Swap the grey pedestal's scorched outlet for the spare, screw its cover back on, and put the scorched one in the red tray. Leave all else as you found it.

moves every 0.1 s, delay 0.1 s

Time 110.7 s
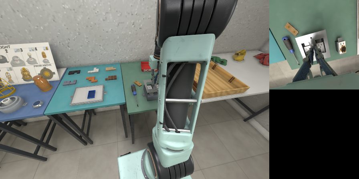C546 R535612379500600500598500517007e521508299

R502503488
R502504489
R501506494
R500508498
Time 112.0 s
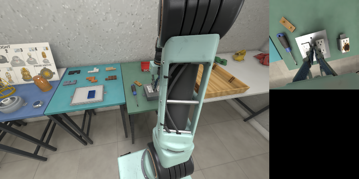C546 R535618374500600500598500517010e522508298

hold
hold
hold
R500495500
R500489500500500500497
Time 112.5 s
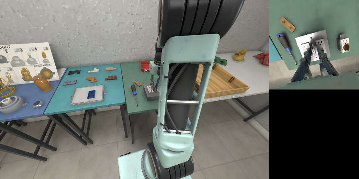C546 R535618374500600500598500517025e522508298

R498481502
R494478506
R482485518
R470497530
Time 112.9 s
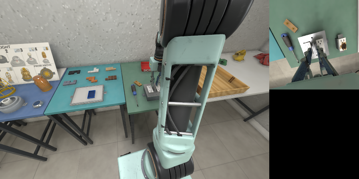C546 R534611376500600500598500517022e522507295

R463509537
R462516538e480519535
R462520537e479522535
R464523536
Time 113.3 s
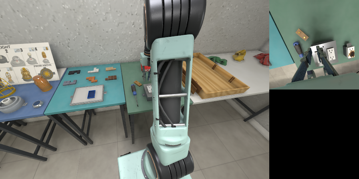C546 R520613390500600499598500517022e515513308

R469522531
R476520525
R484516516
R492511509
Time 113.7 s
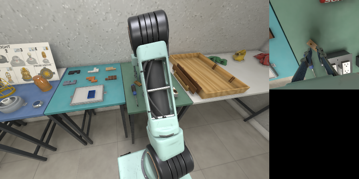C546 R506622403501600499598500517022e508523321

R497505504
hold
hold
hold
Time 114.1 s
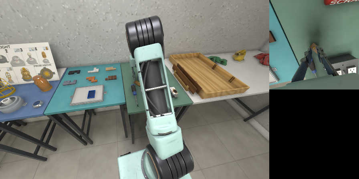C546 R504625405500600500598500517022e507525323

hold
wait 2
R500505500
R501510500
R501513500
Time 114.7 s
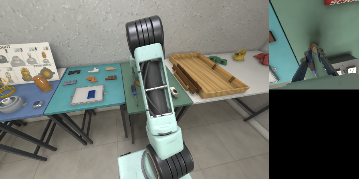C546 R504625405500600500598500517022e507525323

R500511500
R499506499
R500502500
hold
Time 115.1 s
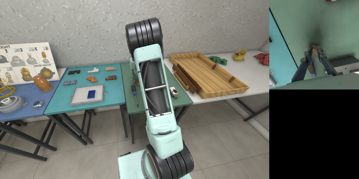C546 R504630405500600500598500517022e507526324

R500500500500500500478
hold
hold
hold
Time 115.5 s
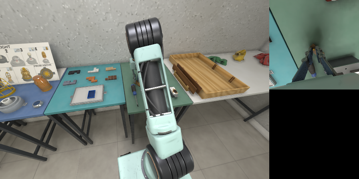C546 R504630405500600500598500517009e507526324

hold
hold
R500494500
R501487500
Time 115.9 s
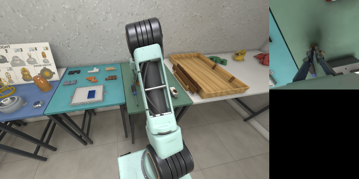C546 R504630405500600500598500517008e507526324

R503479497
R508474491
R518471477
R528472464
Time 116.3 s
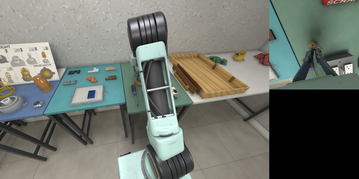C546 R507620402500600500598500518008e509523321

R535477455
R538482451
R539488450
R539494450
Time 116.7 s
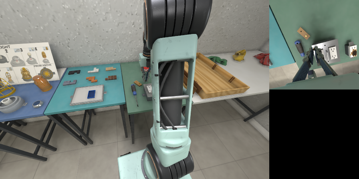C546 R522611383500600501598500517008e517510303

R536502454
R530509462
R519513477
R509513489
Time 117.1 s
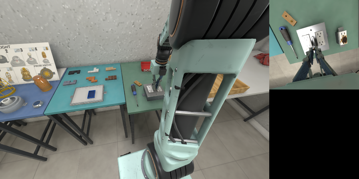C546 R536612365500600501598500517008e524505287

R503509497
hold
R500500500
hold
hold
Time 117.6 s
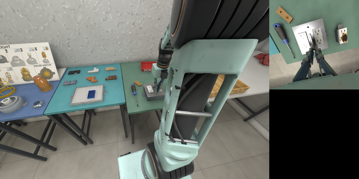C546 R537615363500600500598500517008e524504287

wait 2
R500502497
R500504495
R500505496
R500506498
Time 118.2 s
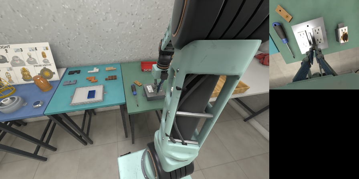C546 R537616362500600500598500517008e525504287

R500506500
R500505500
R500503500
hold
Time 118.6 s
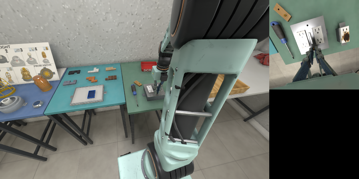C546 R537618362500600500598500517008e524504287

hold
R500501500
R500499500
R501498500
R501499500
R501502500
R500504500
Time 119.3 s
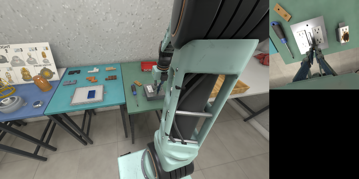C546 R538618362500600500598500517008e525504287

R500503500
hold
hold
R500503500
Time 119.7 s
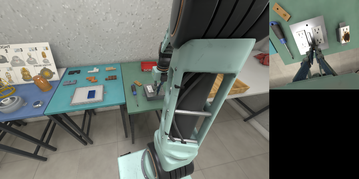C546 R538619362500600500598500517008e524505288

R500505500
R500504500
hold
hold
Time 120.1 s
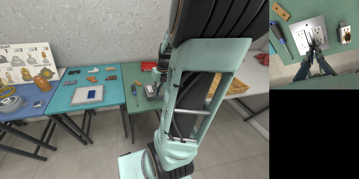C546 R538621362500600500598500517008e524505288

R500500500500500500514
hold
hold
hold
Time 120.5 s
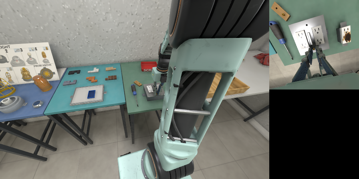C546 R538621362500600500598500517020e524505289

hold
hold
R500495500
R499488501
R495479507
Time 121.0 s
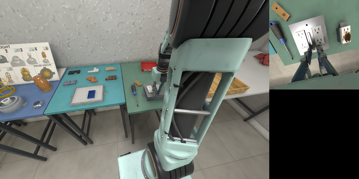C546 R538620362500600500598500517022e524505288

R488475516
R479480529
R470487540
R465497546
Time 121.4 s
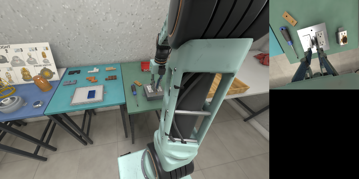C546 R533610369500600500598500517022e523505290

R465504547e479517540
R467513546
R468520543
R476527534
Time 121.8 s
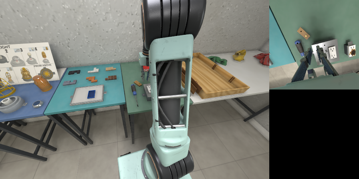C546 R518611389500600499598500517022e515512307

R483530523
R492524512
R497516504
R500508500
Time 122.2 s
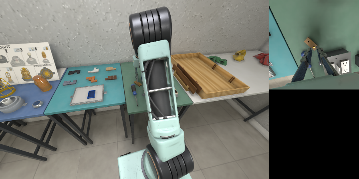C546 R510623399501600499598500517022e510521318

hold
hold
hold
hold
hold
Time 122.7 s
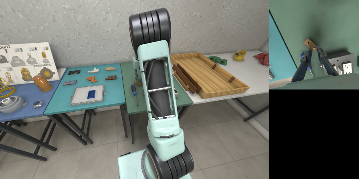C546 R510625399500600500598500517022e510521319

hold
R500505501
R500510501
R500512500
R500511500
R500506500
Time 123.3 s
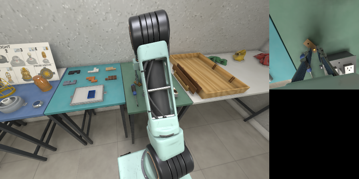C546 R510628400500600500598500517022e510522320

R500502500
hold
R500500500500500500478
hold
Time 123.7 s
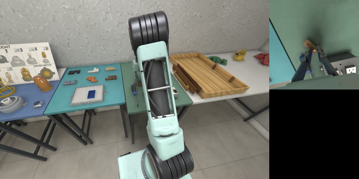C546 R510630400500600500598500517022e509522321

hold
hold
hold
hold
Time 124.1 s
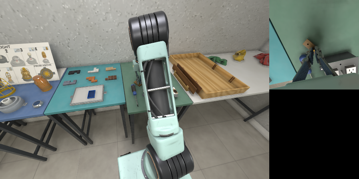C546 R510630400500600500598500517008e509522321

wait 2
R500494500
R501487500
R504481498
R510478495
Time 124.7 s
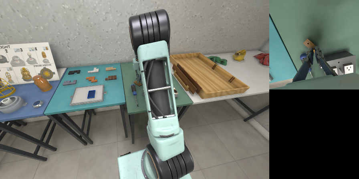C546 R510626400500600500598500517008e510521320

R525475487
R538476481
R543482479
R540490480
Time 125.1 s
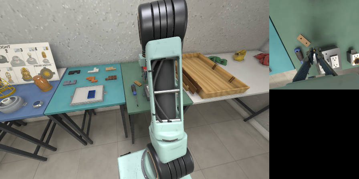C546 R522616394500600500598500517008e515516313

R528498486
R516503492
R507503496
hold
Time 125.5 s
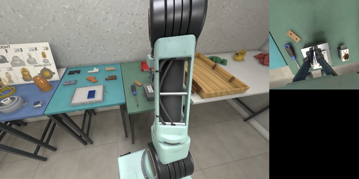C546 R533615388500600500598500517008e520513308

hold
hold
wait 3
R500502498
R501504496
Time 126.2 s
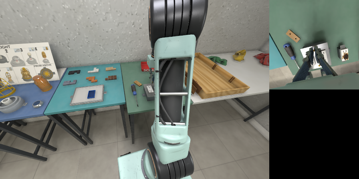C546 R533615388500600500598500517008e520513308

R501505497
R500505498
R499506499
R500506500
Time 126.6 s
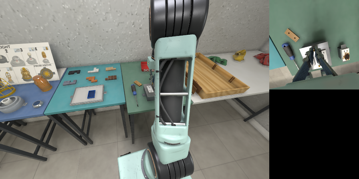C546 R533618387500600500598500517008e520512308

hold
R500501500
hold
hold
